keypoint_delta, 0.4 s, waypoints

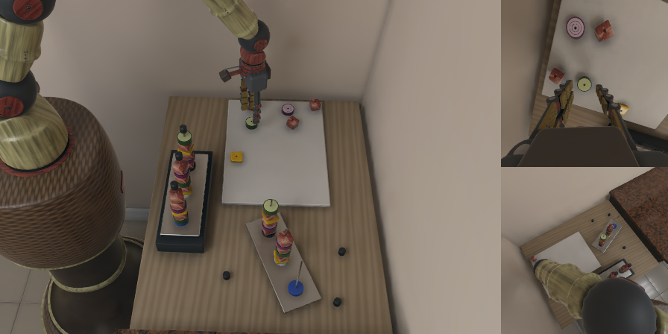R 19 1062 973, 0 100 0, 36 0 -93, 50. Base. Camera 1138, 1 81 58, 100 -1 0

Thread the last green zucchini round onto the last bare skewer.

R499530500501501500501500500 B501500500
